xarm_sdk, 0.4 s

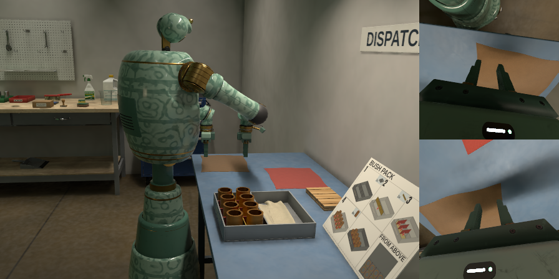R 452 -77 89, 0 0 -100, -62 -78 0, 34. L 284 42 90, 0 0 -100, 60 80 0, 35. Base. Camera -834 -1458 634, 59 77 -24, 80 -60 1
right.set_servo_cartesian([452.5, -76.7, 89.1, -180.0, 0.0, -38.3])
right.set_gripper_position(264)
left.set_servo_cartesian([283.9, 42.0, 89.7, -179.8, 0.0, 142.9])
left.set_gripper_position(274)
base.move(0.0, 0.0, 0.0)

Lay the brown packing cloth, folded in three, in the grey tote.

right.set_servo_cartesian([453.3, -75.4, 86.0, -180.0, 0.0, -34.3])
left.set_servo_cartesian([278.4, 38.9, 86.0, -179.8, 0.0, 145.6])
base.move(0.0, 0.1, 0.0)
